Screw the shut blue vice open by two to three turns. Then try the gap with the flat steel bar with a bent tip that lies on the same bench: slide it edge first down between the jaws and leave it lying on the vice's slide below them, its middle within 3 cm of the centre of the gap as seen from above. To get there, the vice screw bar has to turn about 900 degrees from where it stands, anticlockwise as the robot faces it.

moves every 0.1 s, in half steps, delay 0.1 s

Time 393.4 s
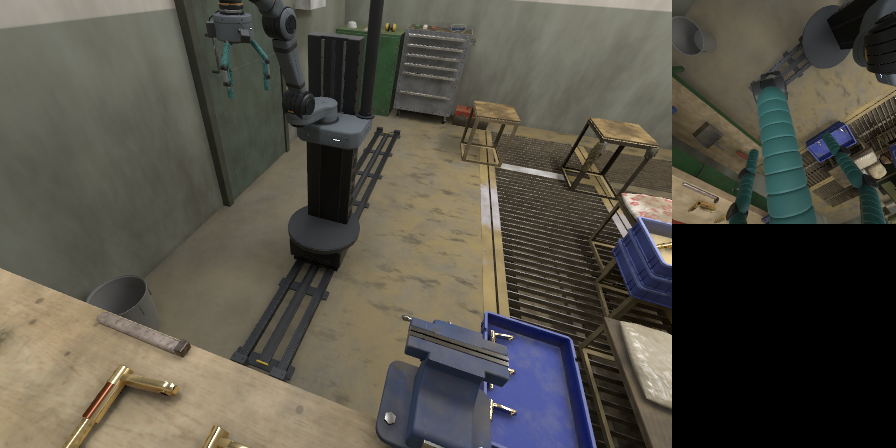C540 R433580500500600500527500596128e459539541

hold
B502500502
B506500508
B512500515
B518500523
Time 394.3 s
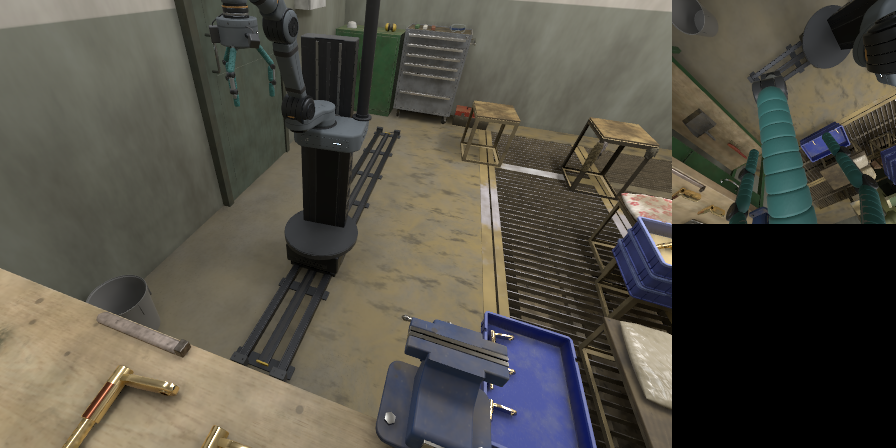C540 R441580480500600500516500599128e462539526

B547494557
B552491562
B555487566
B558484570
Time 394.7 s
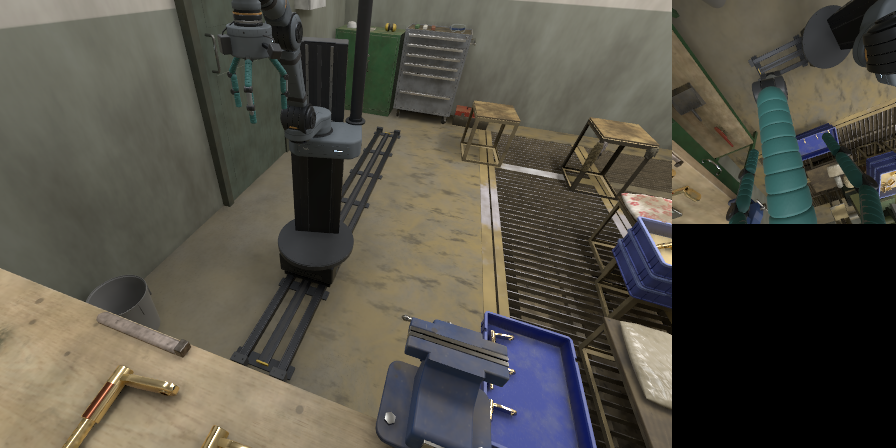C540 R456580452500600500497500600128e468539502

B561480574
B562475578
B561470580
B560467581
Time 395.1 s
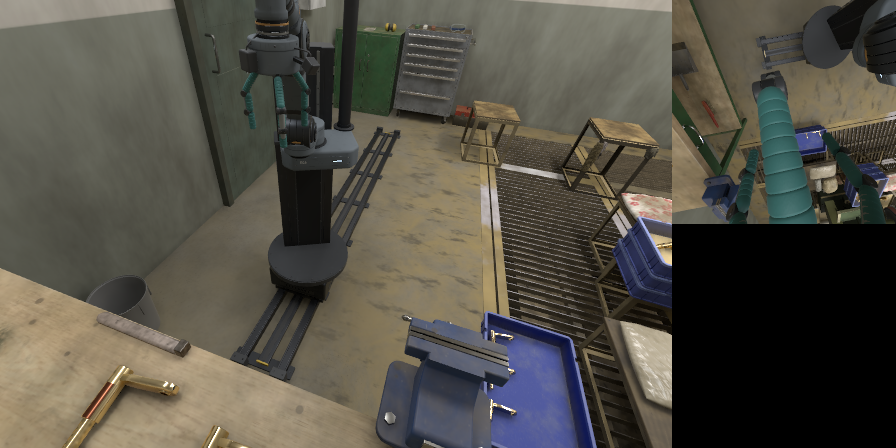C540 R477581417499600501471499596128e477539466

B558464581
B555460581
B551458580
B546457579
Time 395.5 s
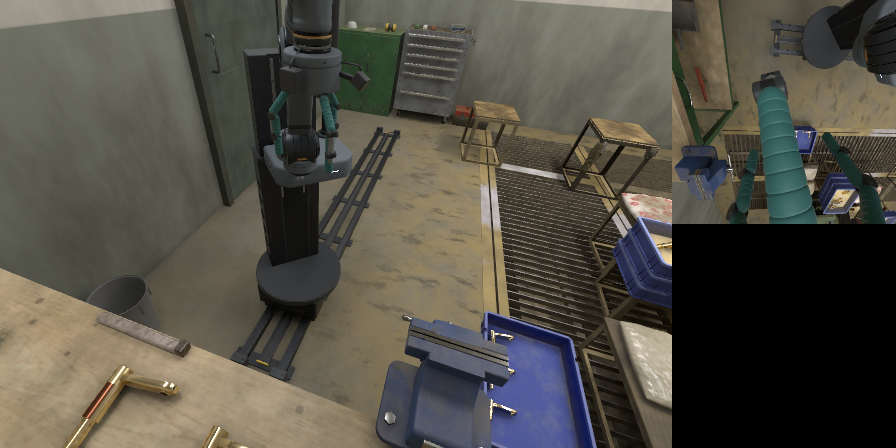C540 R496581395499600500451499587128e484539446

B540457577
B535458573
B530459570
B525461566
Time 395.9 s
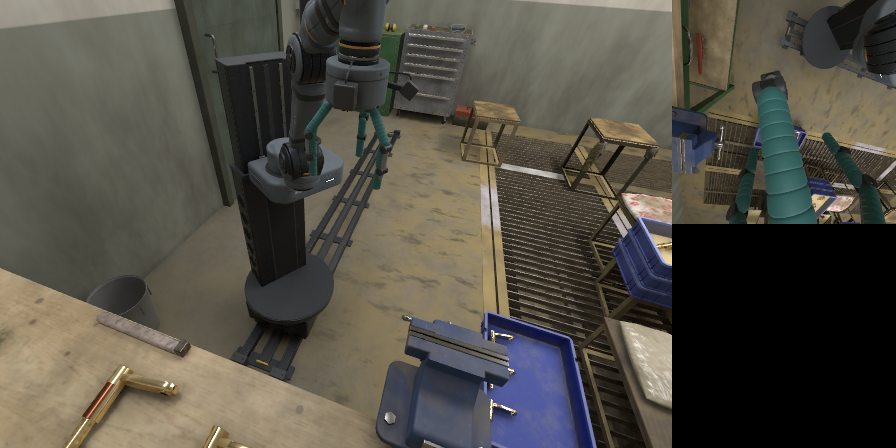C540 R514580381499600500432499573128e492539427

B521464560
B517468555
B513472550
B509476543
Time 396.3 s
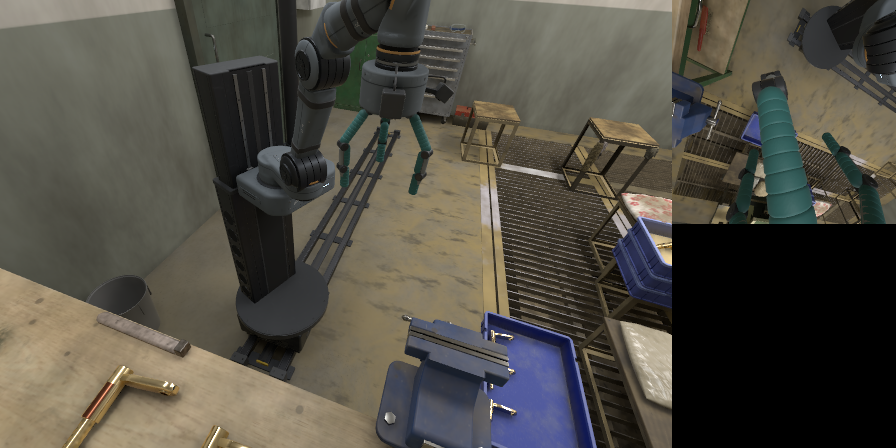C540 R528581376499600500420499560128e498539417

B507480536
B505484529
B504488521
B503493513
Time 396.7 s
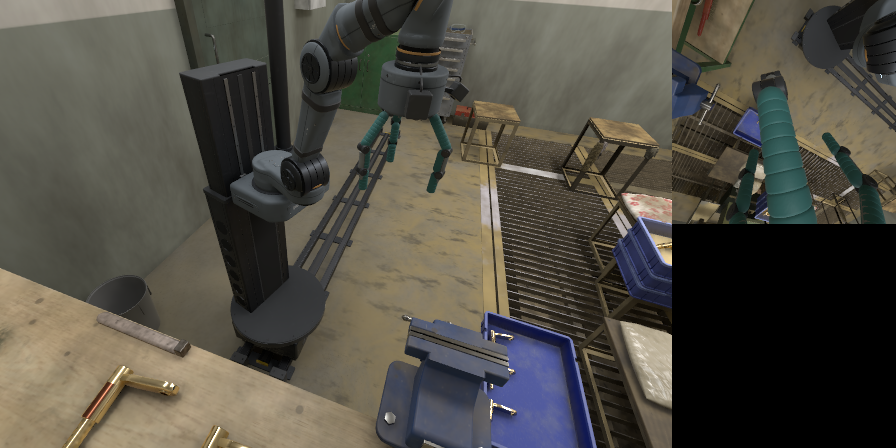C540 R534580377499600500414499551128e501539413

B500497506
hold
hold
hold
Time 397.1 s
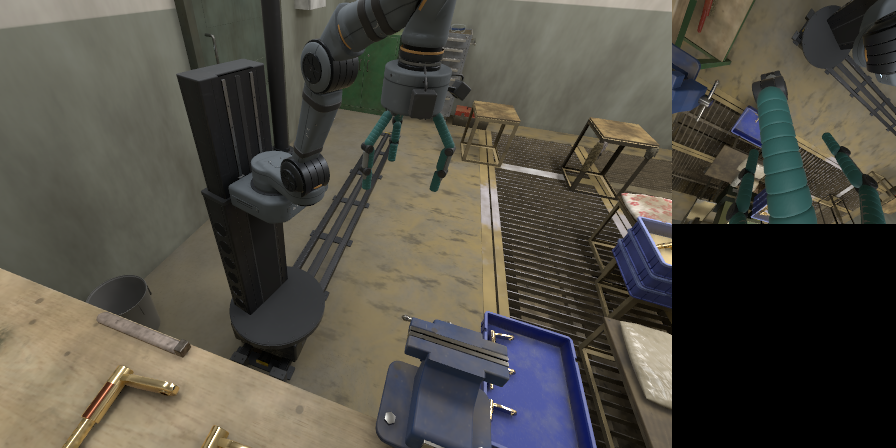C540 R535580377500600500413500550128e502539413

hold
hold
hold
hold
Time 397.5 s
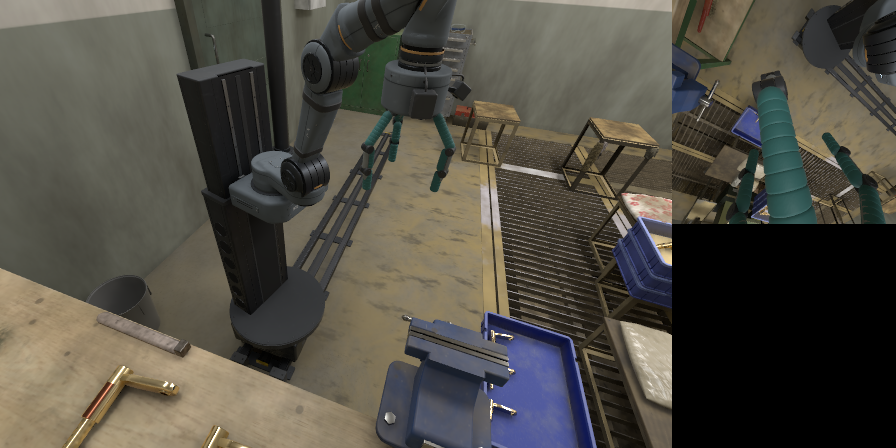C540 R535580377500600500413500550128e502539413

R503504497492494503460
R506506493485488506460
R514506493477482508460
R517508489474478512460
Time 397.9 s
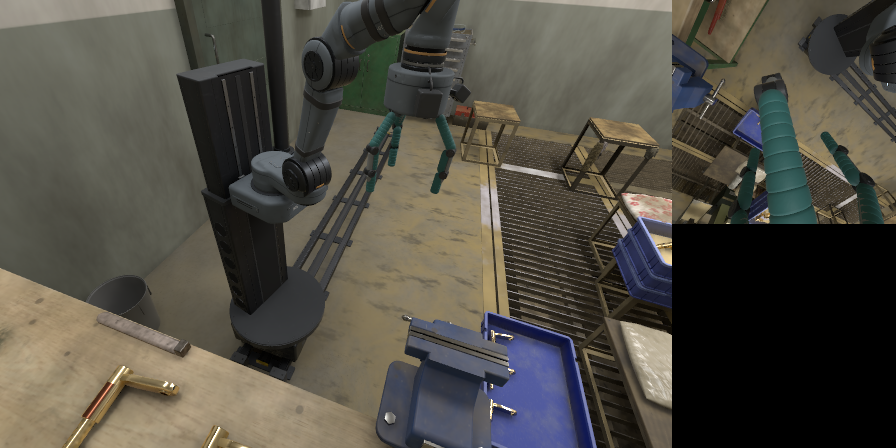C540 R536581376497600492410501544120e502539415

R520508490473476512460
R523508492473476514460
R526506495476478515460
R528506496476478515460
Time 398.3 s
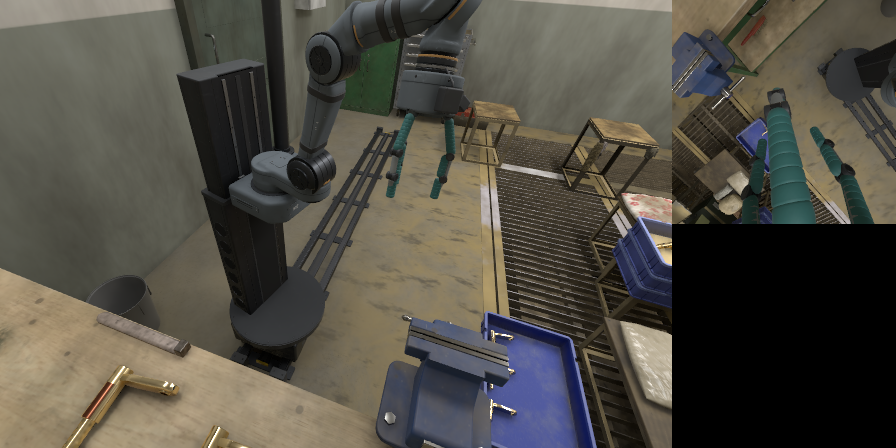C540 R541583374490595472404498527085e503538423

R531506497477476517460
R532506499477476517460
R533506498477476519460
R533504498480476520460
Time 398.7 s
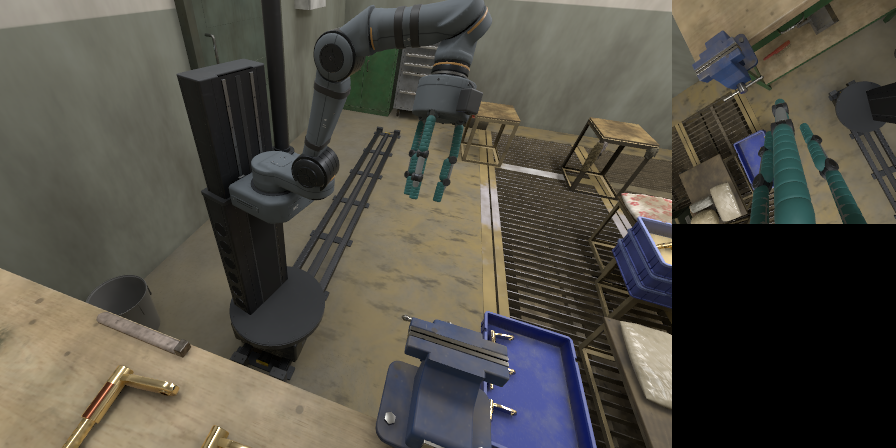C540 R549585373484585450401486508044e508538431

R534504500480478522460
R536504499481478524465
R538506499484478525500
R537506495486478526500
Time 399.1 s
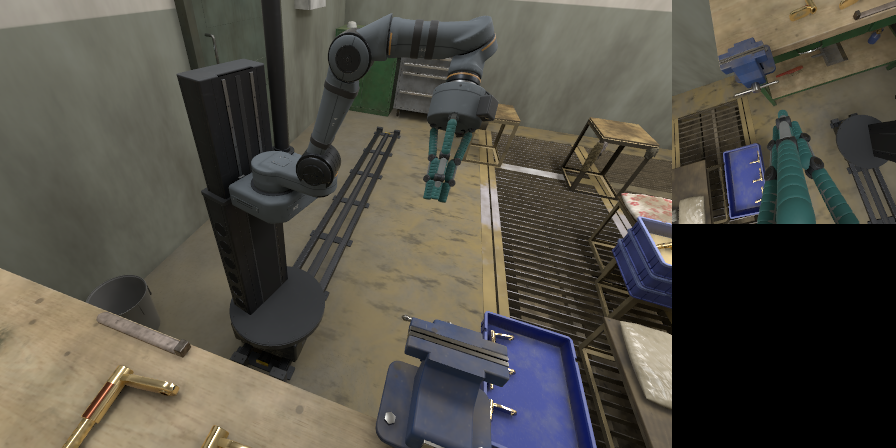C540 R556586373480575438404471496013e513539434

R534506494489476528500
R533506492491476527500
R532508488493478528500
R531510486498478529500
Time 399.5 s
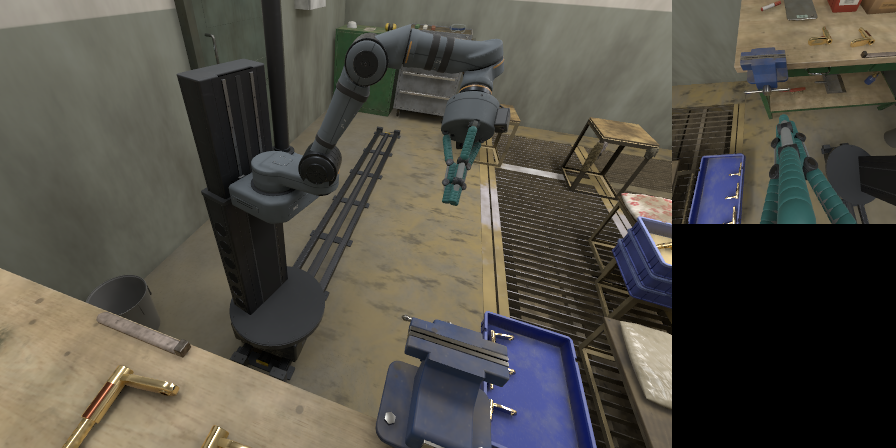C540 R564587372476565428415451483002e522541436

R527512481500476530500
R523512476500476530500
R517512472502478529500
R514516469504478528500
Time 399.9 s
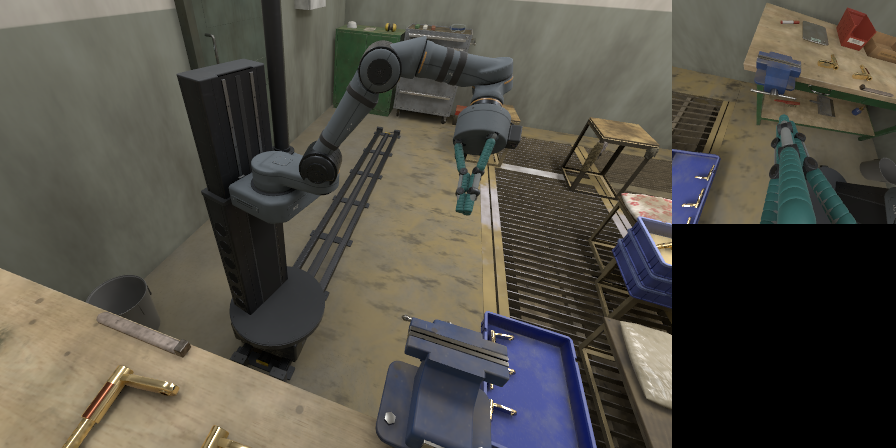C540 R570590368475559423433432470002e529544436

R510518464505478530500
R507520461507478530500
R504524458507478530500
R500526455505478530500
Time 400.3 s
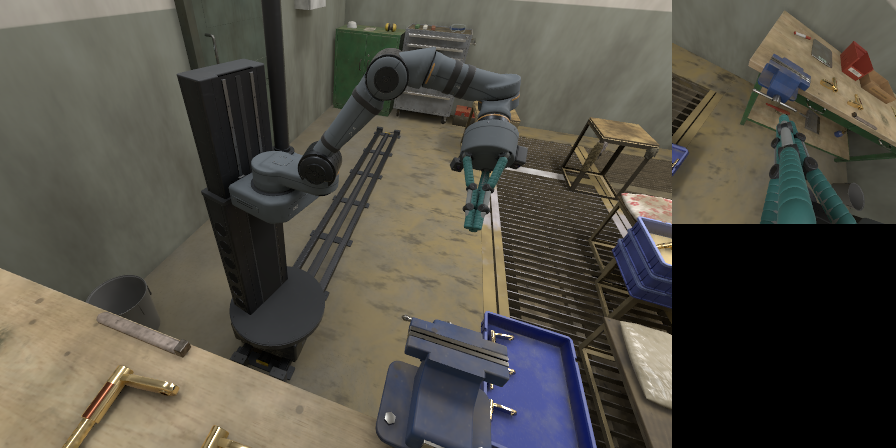C540 R572594359474557422456421457002e533547432

R497528452503480531500
R495530451500480530500
R492534450496480529500
R492536450491480529500
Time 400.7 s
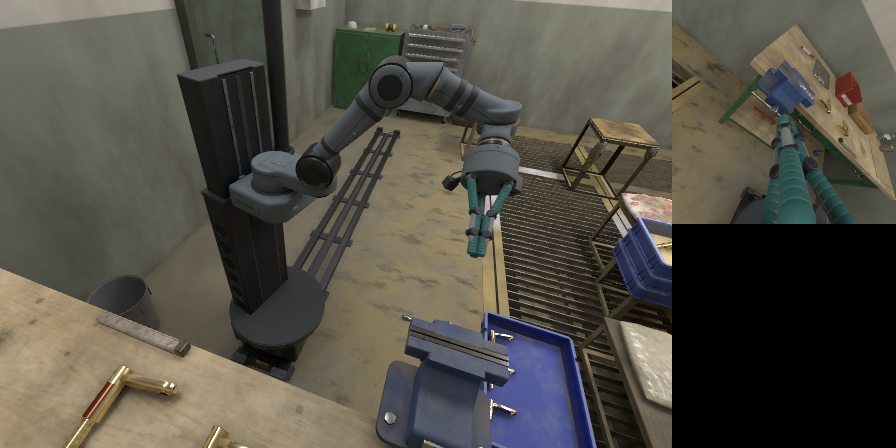C540 R571601348473551418484414452002e535549427

R493536453487480528500
R495534457484480525500
R498530467484484521500
R500524477488490515500
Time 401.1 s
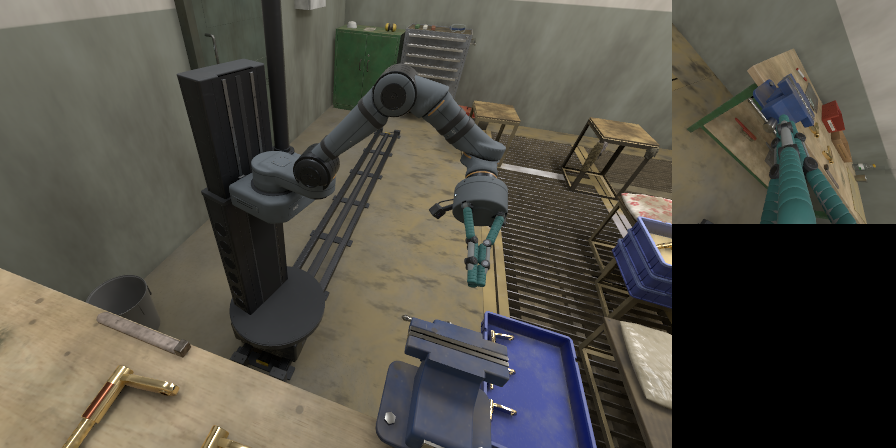C540 R570609338477536410509408461002e537552422

R502514489493494509500
hold
R498500501
hold
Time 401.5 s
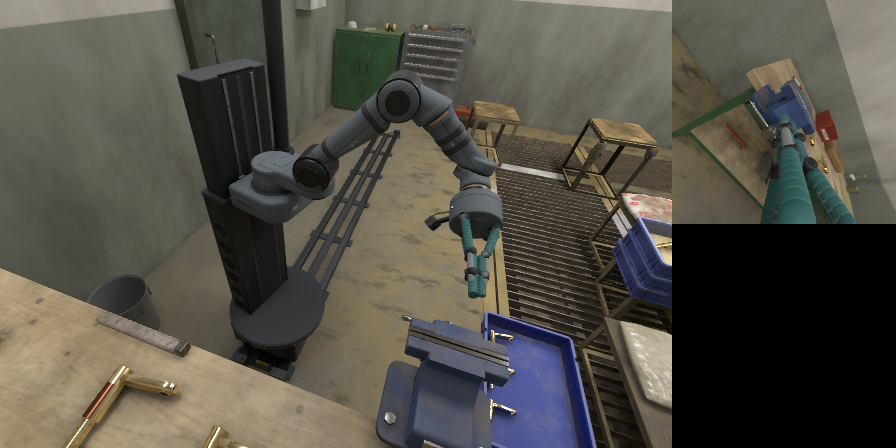C540 R570612336478531407516407466002e540555420

hold
hold
R497508469
R495518440
R500528430
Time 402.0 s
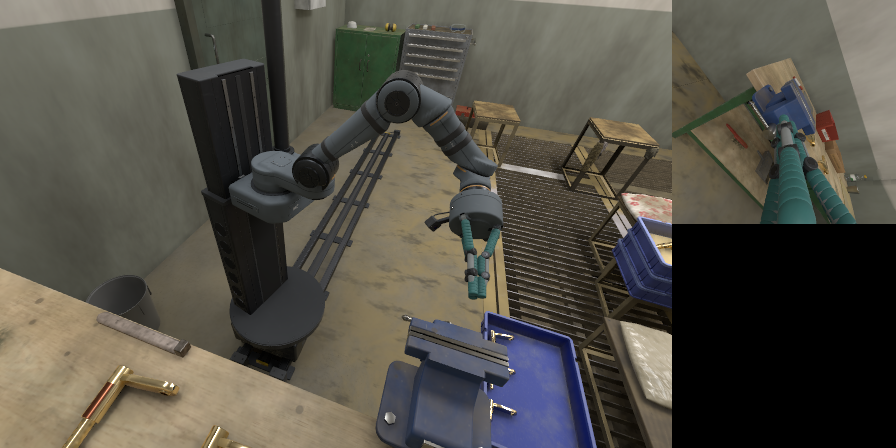C540 R570612334478531407515407466002e540556419

R507534440
R516534462499498498500
R520536480
R519542489
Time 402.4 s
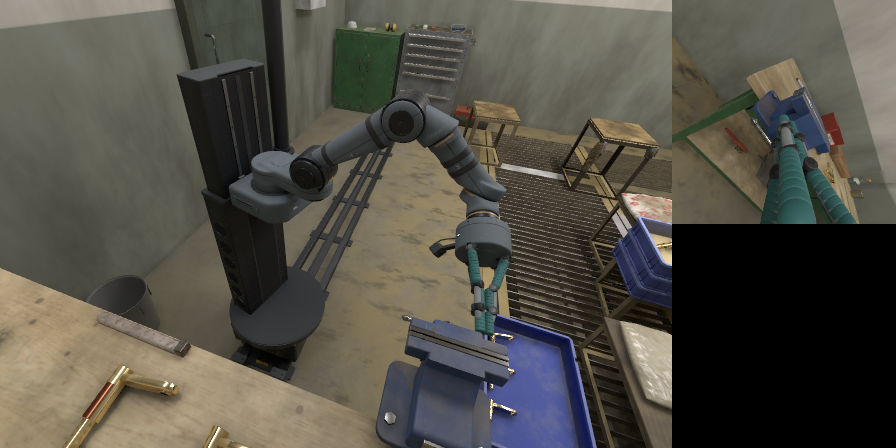C540 R571619321478531408515407465002e543562410

R517550494
R508562499
R499574503
R475580513
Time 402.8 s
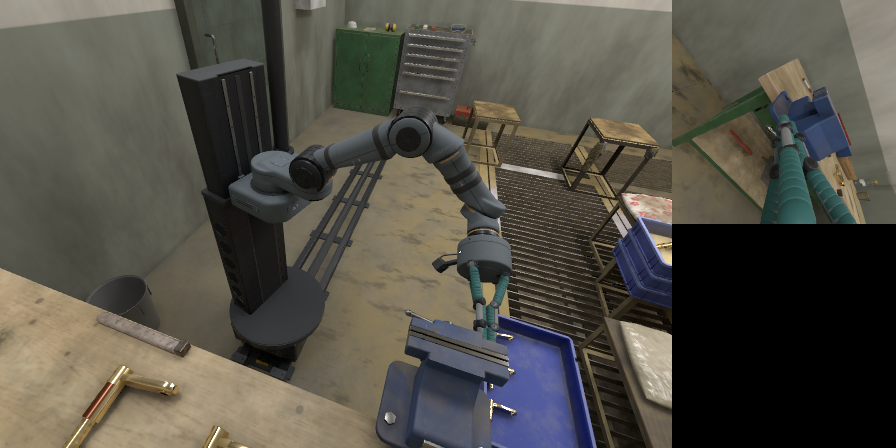C540 R574630320478530407514407466002e548570408

R449574523
R425556534
R410528538
R401492539
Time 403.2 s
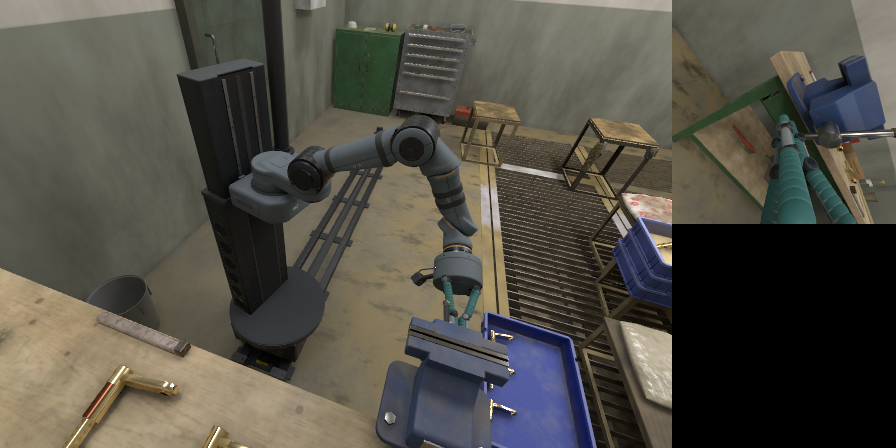C540 R565644324480530407515407467002e549573407

R404460535
R422430527
R442410517498508501500
R478402504
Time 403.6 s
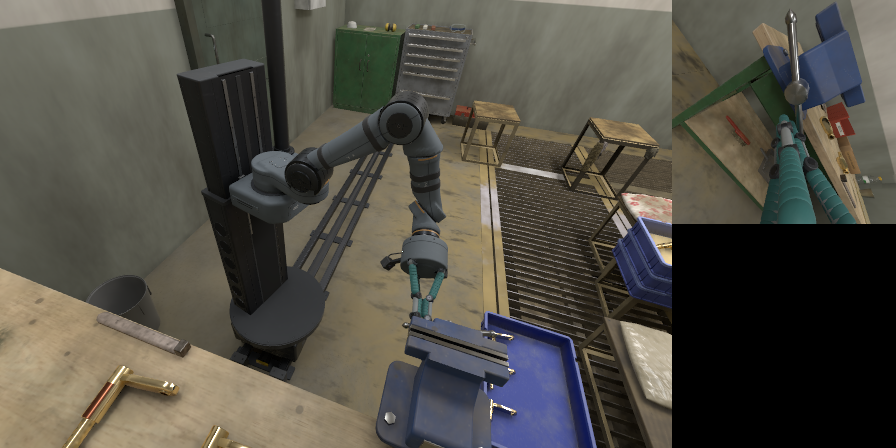C540 R547635332481532407516408465002e535556411

R508402493
R542410482
R569430472
R590464467
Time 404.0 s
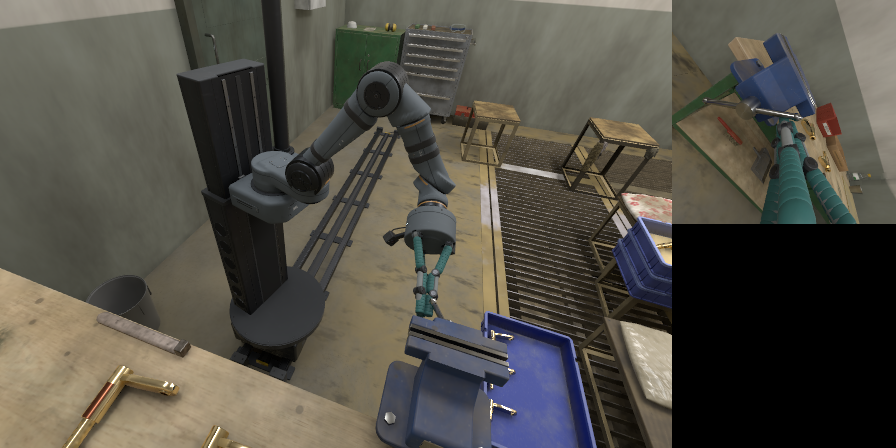C540 R549618330478532408515408464002e529550414

R598494466
R594526467493492498500
R581556472
R560580482
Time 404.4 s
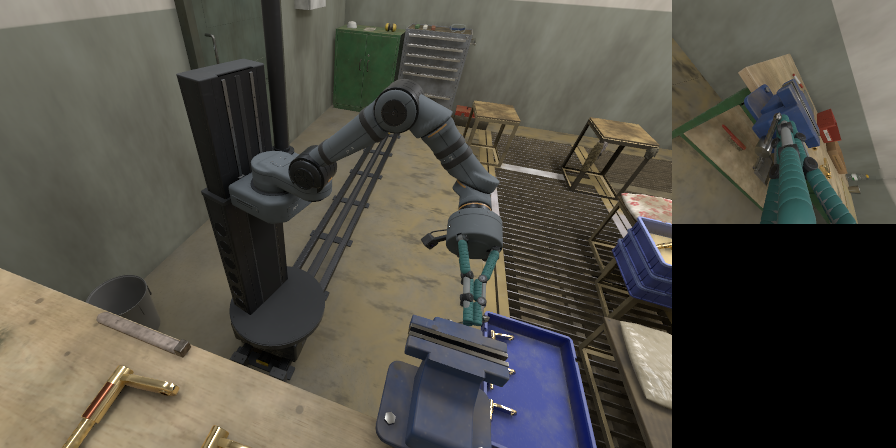C540 R567616323476531408514408465002e540559412

R536598493
R503602508
R470592517
R440574529
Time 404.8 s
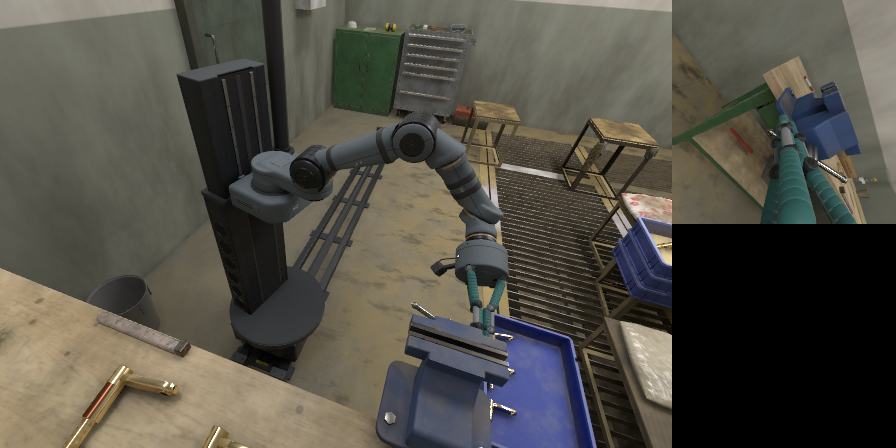C540 R573634321477529407515407467002e550573408

R419550534
R406518539
R399484538
R409450532
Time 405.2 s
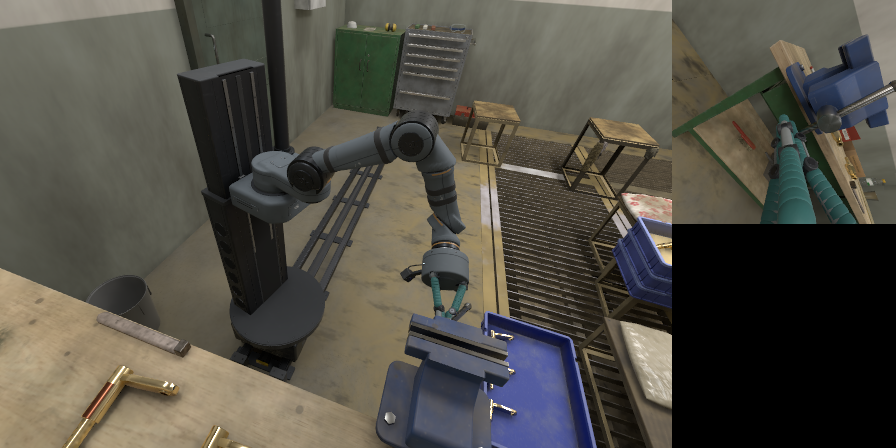C540 R559645328481531407516407466002e547570408

R425424523500506500500
R455408512
R484400502
R522406490
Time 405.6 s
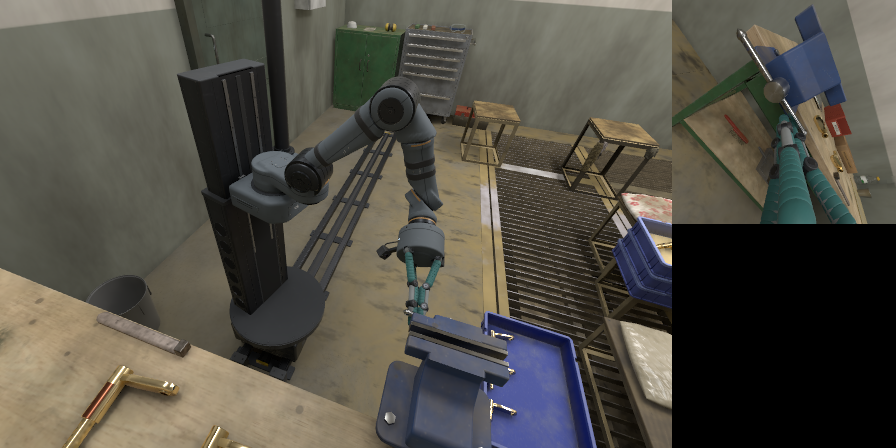C540 R546630334480532407516408465002e534555413

R547414478
R572440471
R590474467
R598506464
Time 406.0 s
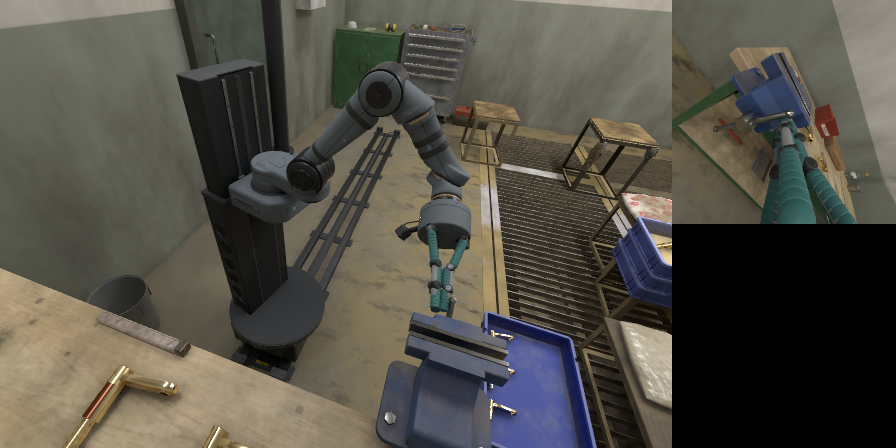C540 R555614330476532408515408464002e531551415

R591538468
R572566475
R556588484
R523600498
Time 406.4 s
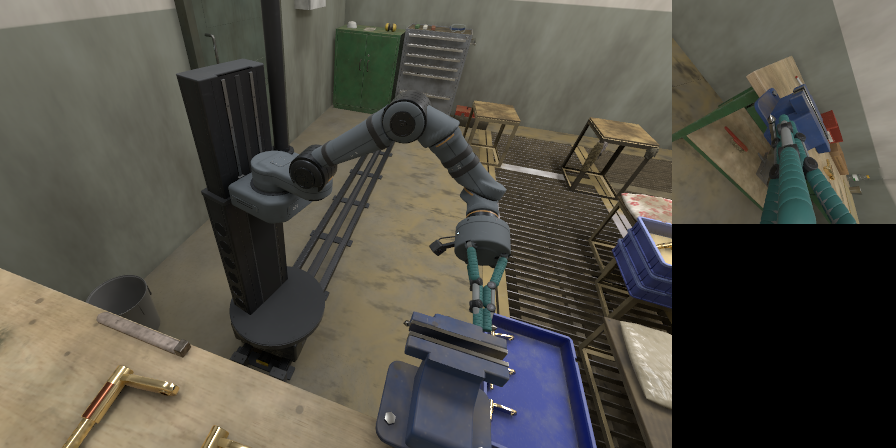C540 R572621323477531408515407465002e545564411

R491600510
R459588522
R430564530
R411536535
